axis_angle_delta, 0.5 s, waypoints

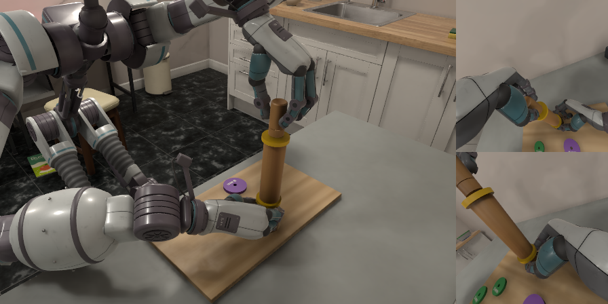R 825 -21 885, -15 87 -46, 98 17 0, 10, tips 21 37 153, 23 80 155, 9 55 83. L 824 -15 1110, -1 1 -100, -97 -24 1, 19, tips 21 -38 153, 34 -77 154, 8 -78 154. Camera 1158 -515 1411, -56 62 -55, 73 68 2

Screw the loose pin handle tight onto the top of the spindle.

right position: 0.0 0.0 -0.1; rotation: 0.32 -0.72 0.61 0.2; gripper: 0.0; thumb: 0.5 2.9 -1.0; index: 0.6 -3.1 -1.2; middle: 0.0 0.1 -0.4
left position: 0.0 0.0 -0.2; rotation: -0.02 0.01 -1.00 55.4; gripper: 0.5; thumb: 0.2 -2.8 -1.0; index: -0.2 1.4 -0.5; middle: 0.0 1.5 -0.6
